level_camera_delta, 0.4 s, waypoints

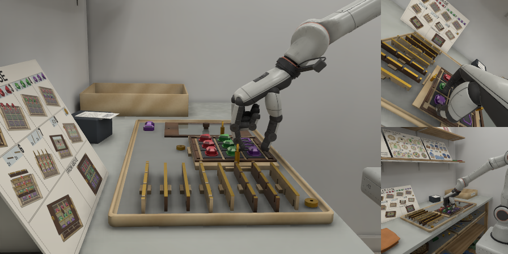R 164 272 970, 1 100 -1, -100 1 -4, 21, tips 21 37 177, 21 98 178, 9 62 102, -14 58 93, -31 56 84. Base. Camera 332, 0 23 97, 100 -2 0

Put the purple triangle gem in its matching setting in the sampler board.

R481477518500504500499t500499500i500498500m500500503r500499501l501500501 B500500500
